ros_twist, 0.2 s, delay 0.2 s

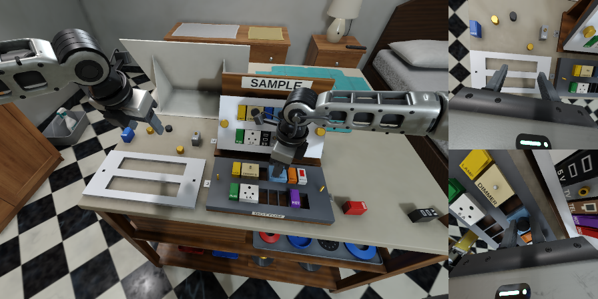R 422 -206 56, 1 1 -100, 82 -58 0, 25. L 505 128 180, 31 -14 -94, -39 -92 0, 62. Base. Head -8 48. Camera 115 -10 506, 66 -9 -75, -14 -99 0

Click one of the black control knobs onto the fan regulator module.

right_twist: {linear: {x: 0.000, y: 0.000, z: 0.027}, angular: {x: 0.00, y: 0.00, z: 0.00}}
right_gripper: {position: 0.015}
left_twist: {linear: {x: 0.000, y: 0.000, z: 0.000}, angular: {x: 0.00, y: 0.00, z: 0.00}}
left_gripper: {position: 0.062}
cmd_vel: {linear: {x: 0.000, y: 0.000}, angular: {z: 0.00}}
head: {pan: 0.00, tilt: 0.00}
